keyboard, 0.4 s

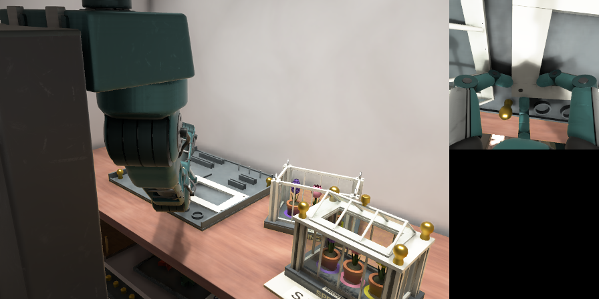R -157 560 1124, -3 100 2, 46 4 -89, 39, tips 0 -29 136, 27 15 136, -20 12 135. Base. Camera 573, 1 34 94, 100 -2 0

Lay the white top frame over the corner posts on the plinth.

> r27 x15 thumb 0 -2 1 index 2 2 2 middle -2 2 3
